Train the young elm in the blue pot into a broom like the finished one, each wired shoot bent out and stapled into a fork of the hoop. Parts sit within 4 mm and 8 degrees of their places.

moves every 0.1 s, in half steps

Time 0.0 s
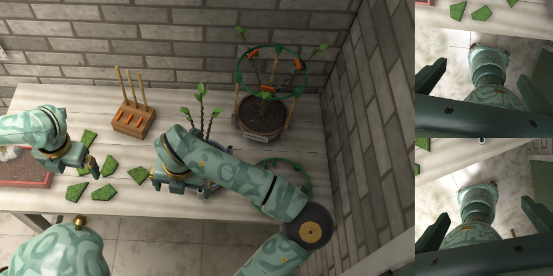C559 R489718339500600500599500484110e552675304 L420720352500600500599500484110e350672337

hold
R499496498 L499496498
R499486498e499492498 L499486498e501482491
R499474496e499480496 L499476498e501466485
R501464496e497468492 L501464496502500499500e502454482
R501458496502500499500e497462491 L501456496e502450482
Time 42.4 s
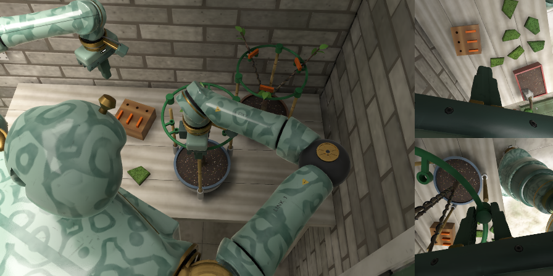C559 R498720368500600500496500400022e558658327 L431714426500600500437500423000e364661400

R500498500
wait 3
R502498499
hold
hold
R499498498
hold
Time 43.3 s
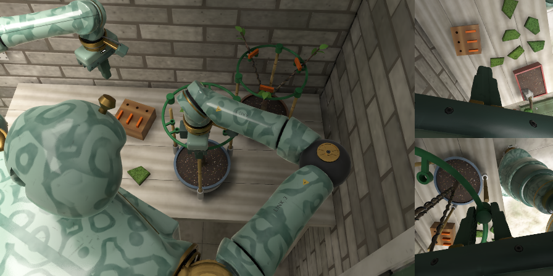C559 R499720368500600500496500400022e559658327 L431714426500600500436500423000e364661400

R499508496
R498526494501498502500
R498536494
R500534494
R499530496
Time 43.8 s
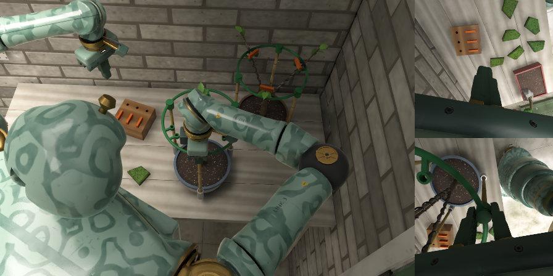C559 R498726367499600500497500400022e559662327 L431714426500600500436500423000e364661400

R499526498
R499524498
R499524498
R500518500
R500508500
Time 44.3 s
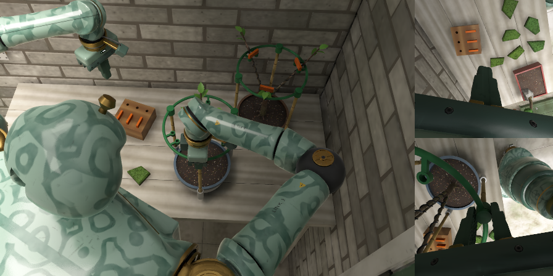C559 R498733367500600500497500400022e559665327 L431714426500600500436500423000e364661400

hold
hold
R499502498500500500524
hold
hold
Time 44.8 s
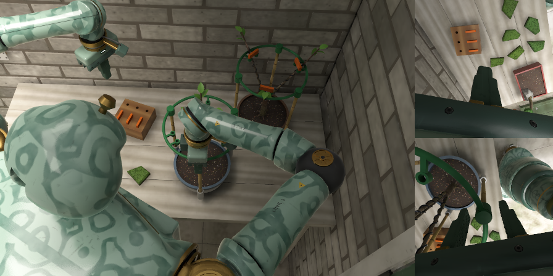C559 R498733367500600500497500400046e559666327 L431714426500600500436500423000e364661400

hold
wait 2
R502472499 L524488489500504500500e521486510
R504444499 L551476477500506500500
R512430493e511462490 L572466465500510500500
R526434484 L583464459500514500500
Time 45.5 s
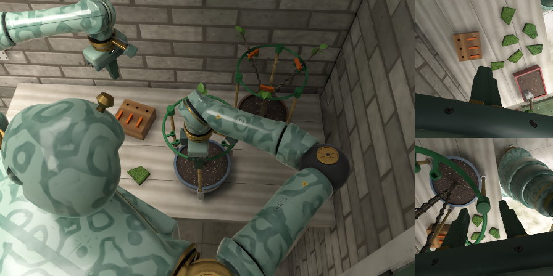C559 R499724366500600500497500400046e560660326 L440710422500600500433500426000e371658403

R552446473 L589460459500516500500
R577462459 L591458458500516500500
R589476453 L591460456500516500500
R594482453 L589458457500516500500
R596482459 L587456458500516500500
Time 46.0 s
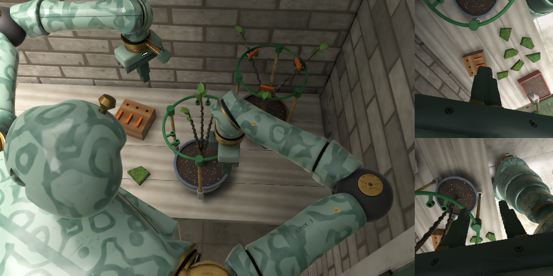C559 R519714357499600500497500400046e573653308 L464699411500600500423500436000e393651408

R594480461 L586456460499516498500
R595480463 L587458460499516498500
R597480463 L587462458500516500500
R597480463 L590478455500516500500
R595480463499500498500 L587496453499516498500
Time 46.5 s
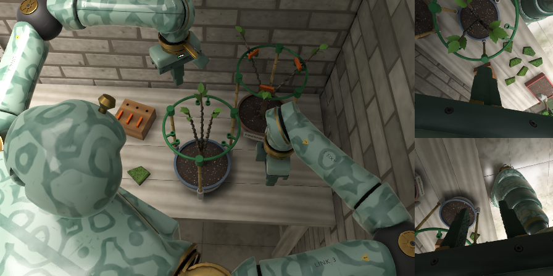C559 R544709347499600500497500400046e582650284 L488689400499600500414499448000e417643405

R595480463 L572512459499512498500
R591480465 L551520471
R576482470 L526514484501502497500
R556486478
R530492489 L498500501
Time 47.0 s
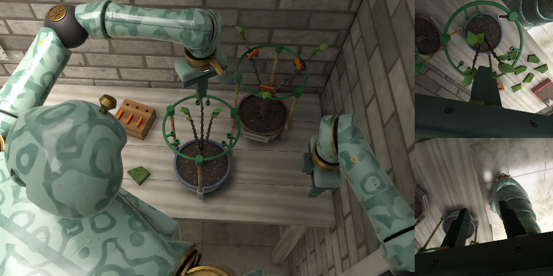C559 R566704339499600501497501400046e583650267 L500692393500600500411500454000e429645402

L496500501500500500500
R500500500
hold
hold
hold
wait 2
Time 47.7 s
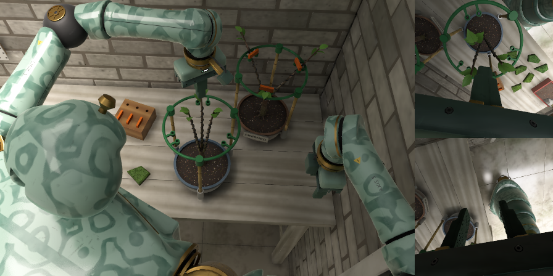C559 R567704338500600500497500400046e583650267 L500692394500600500411500454000e429645402

R497500499
hold
hold
hold
L501530502
L501562504
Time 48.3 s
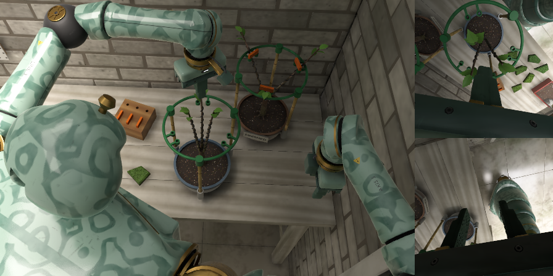C559 R567704338500600500497500400046e583650267 L500695394500600500411500453000e429646403

L499586504
L498592501
L485574493
L469546484500500500500
L458522479
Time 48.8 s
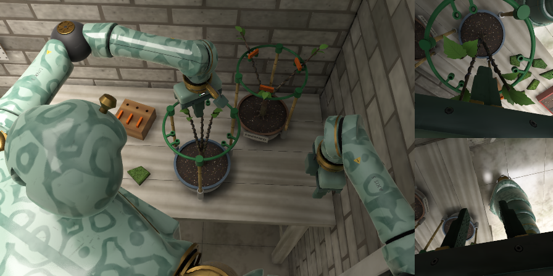C559 R567704338500600500497500400046e583650267 L497714393500600500411500454000e426659405

L452512475
L451510475
L452514475498500501500
L455518476
L456520478
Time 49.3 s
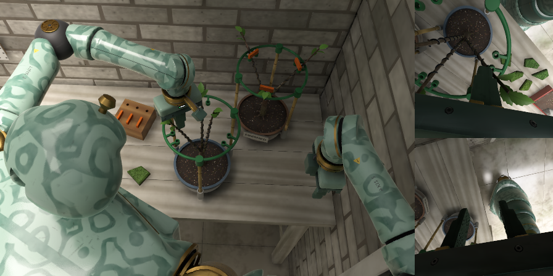C559 R567704338500600500497500400046e583650267 L485718386500600500411500454000e416660408

L458520479
L465520481
L479512489
R500498500 L495502498500498500500
L514494508500490500500
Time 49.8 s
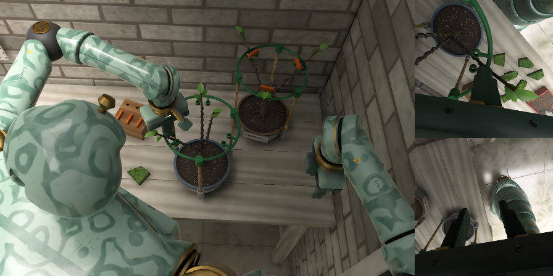C559 R567704338500600500497500400046e583650267 L478722383500600500412500453000e411662409

L529490515500480500500
L542486521500472500500
L551484524500466500500
L555482527500464500500
L555482527500464500500
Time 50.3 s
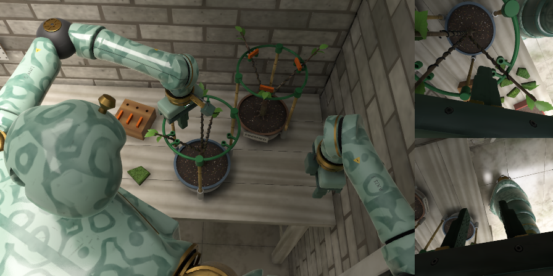C559 R567704338500600500497500400046e583650267 L489719388500600499427499432000e420658407

L553482528500464500500
L551482524502466499500
L551486507502476499500
L551492488500486500500
L549500476
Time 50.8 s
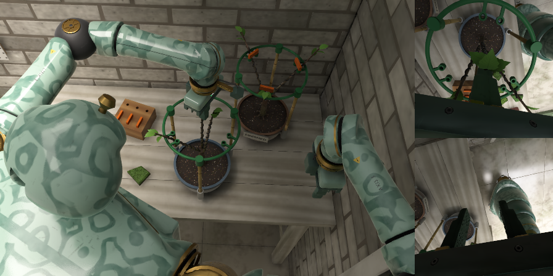C559 R567704338500600500497500400046e583650267 L503715392499600499446499416000e433655402

L545506473
L543512472
L543516472501500497500
L541518472
L539518473
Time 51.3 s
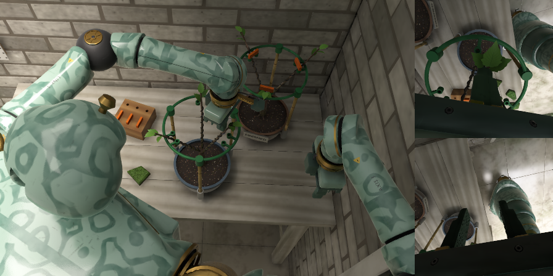C559 R567704338500600500497500400046e583650267 L515719385500600500447499415000e444657396

L536518476
L531518480
L517512488
L503502497
L486494509500490500500
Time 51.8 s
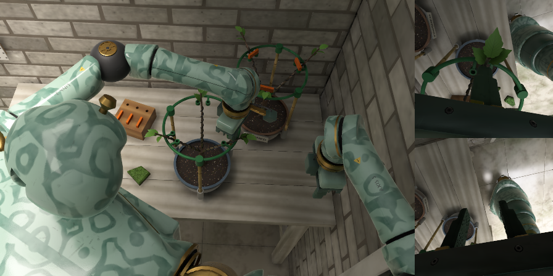C559 R567704338500600500497500400046e583650267 L521722381500600500447500415000e451660392

L471490519500480500500
L456486526500472500500
L450482531500466500500
L446482532500462500500
L446482532500464500500
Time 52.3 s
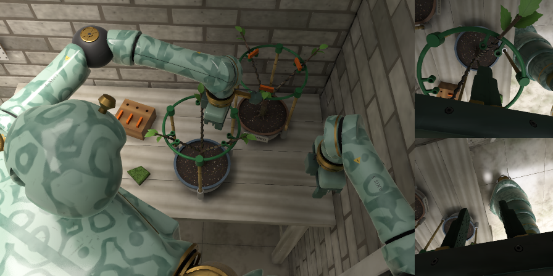C559 R567704338500600500497500400046e583650267 L510719388500600500471500404000e440655399

L448482532500464500500
L452484532498466501500
L466488542498476501500
L482492551501488502500
L494500553501494502500
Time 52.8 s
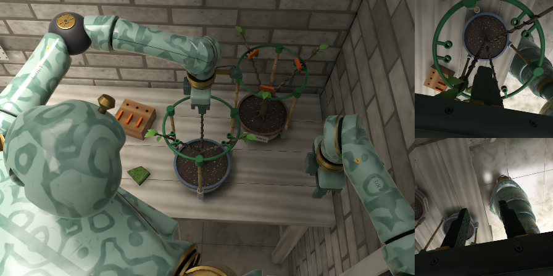C559 R567704338500600500497500400046e583650267 L500715398500600500495500400000e429651404

L499506551
L501512551
L501514551
L503518548
L502518546
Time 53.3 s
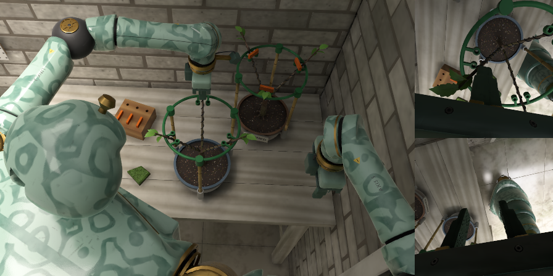C559 R567704338500600500497500400046e583650267 L501718412500600499496499400000e430655404

L502520542
L501518538
L499512522
hold
hold
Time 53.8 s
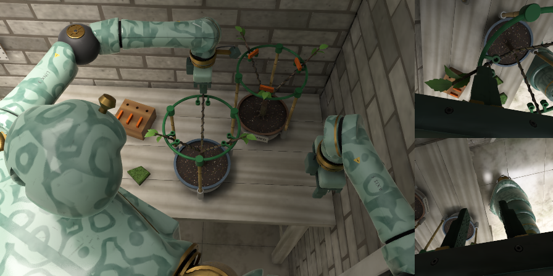C559 R567704338500600500497500400046e583650267 L501722420500600499496499400000e431659403

L500498500
hold
hold
L496478484500502500500
L487460471
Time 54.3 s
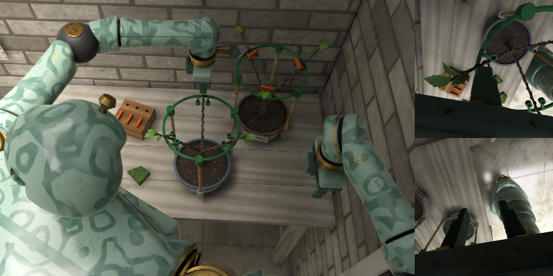C559 R567704338500600500497500400046e583650267 L501719418500600500495500400000e431658403

L459464475500506500500
L428480488500510500500
L404498505500510500500
L394514517500510500540
L394532526498510501540
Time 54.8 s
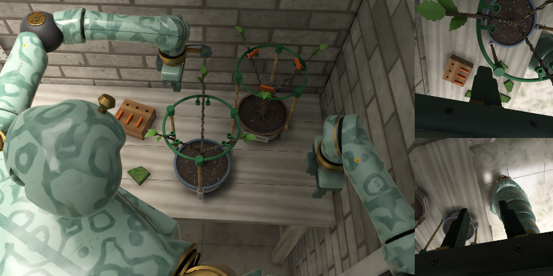C559 R567704338500600500497500400046e583650267 L479718418501600501487501401012e411655409

L403546531498510501540
L415562535498510501532
L428574535501510502500
L440586533501510502500
L446592528500510500500
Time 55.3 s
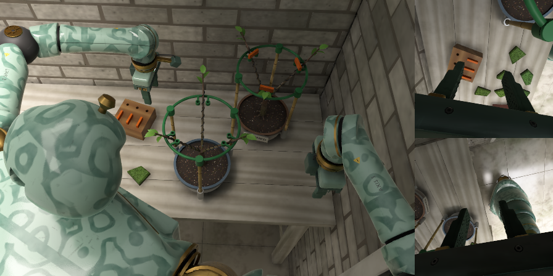C559 R567704338500600500497500400046e583650267 L460737426500600500478500403060e392666409

L451596524500510500500
L453598523500508500500
L453598523502508499500
L455596523502508499500
L457596522502510499500
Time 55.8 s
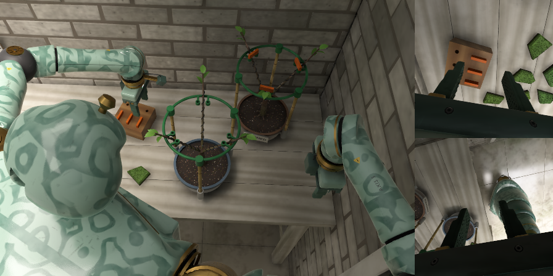C559 R567704338500600500497500400046e583650267 L447763433500600499470500405060e386680406

L461596521502510499500
L473584514500508500500
L486566507500506500500
L494536502
hold
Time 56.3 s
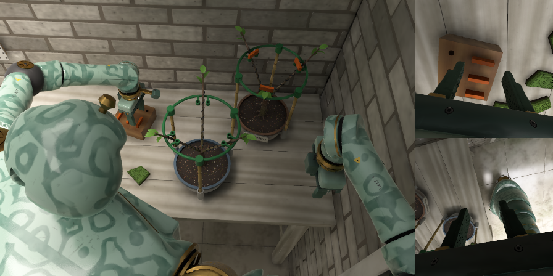C559 R567704338500600500497500400046e583650267 L442780435500600499464499407060e388690403

hold
L500498500
L500502500
L503522501502500499500e513506500
L503542501
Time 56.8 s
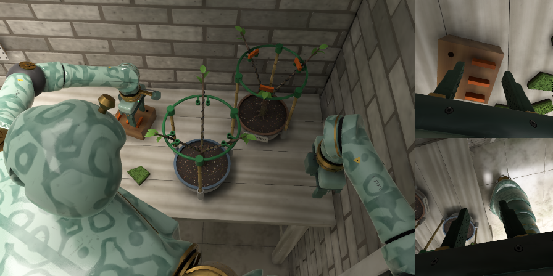C559 R567704338500600500497500400046e583650267 L442783435500600500464500407060e389691403

L502548499
L502542499
L500524500
hold
hold
